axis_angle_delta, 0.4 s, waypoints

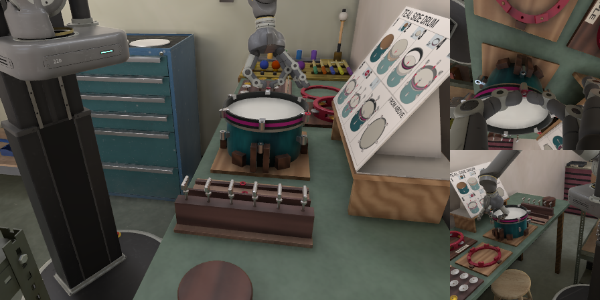R 383 498 153, 25 -19 -95, 70 71 4, 6, tips 0 -17 158, 30 109 169, 0 13 161, -30 110 169. Base. Camera 954 -342 468, -59 65 -47, 75 66 -2

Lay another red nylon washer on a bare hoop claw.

position: 0.0 0.0 -0.3; rotation: 0.91 -0.27 0.32 0.1; gripper: 0.0; thumb: 0.0 0.1 -0.1; index: 0.0 0.1 -0.1; middle: 0.0 -0.3 -0.2; ring: 0.0 0.0 0.0
base: 0.0 0.0 0.0
